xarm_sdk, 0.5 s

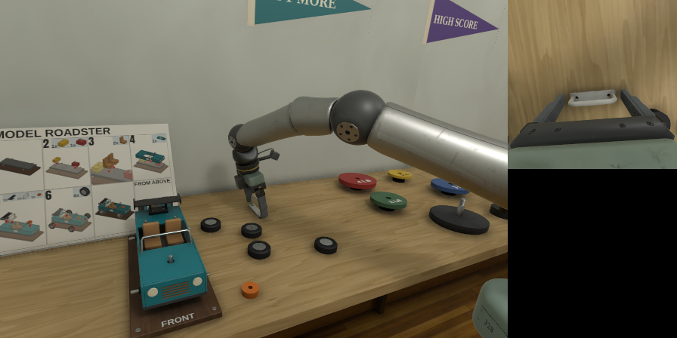R 576 -419 864, -21 -12 -97, -48 87 0, 106. Base. Camera 504 402 1250, 10 -95 -31, -99 -11 3
arm.set_servo_cartesian([576.1, -418.8, 864.2, -179.9, -13.8, -151.0])
arm.set_gripper_position(819)
base.move(0.0, 0.0, 0.0)

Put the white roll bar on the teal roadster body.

arm.set_servo_cartesian([576.3, -418.3, 878.5, -179.9, -13.8, -150.8])
arm.set_gripper_position(568)
